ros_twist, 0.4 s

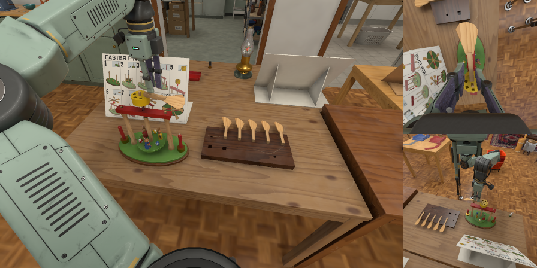R 764 89 310, 0 0 -100, -93 38 0, 22. Base. Camera 238 -8 592, 72 -7 -69, -10 -99 0

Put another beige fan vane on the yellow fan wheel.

twist: {linear: {x: 0.044, y: -0.072, z: 0.035}, angular: {x: 0.03, y: -0.04, z: -1.60}}
gripper: {position: 0.022}
cmd_vel: {linear: {x: 0.000, y: 0.000}, angular: {z: 0.000}}
